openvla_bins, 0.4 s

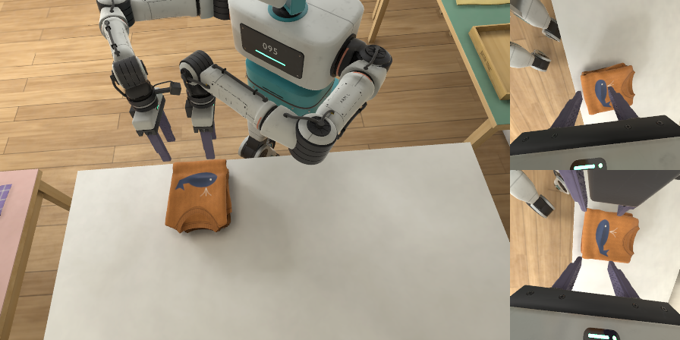R -251 -65 919, 11 60 79, 0 80 -60, 64. L -127 -71 914, 1 60 80, 2 80 -60, 64. Base. Camera 1006, -5 -42 -90

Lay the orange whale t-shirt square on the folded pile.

128 137 95 141 127 127 139 127 137 96 141 128 128 139 128 128 128
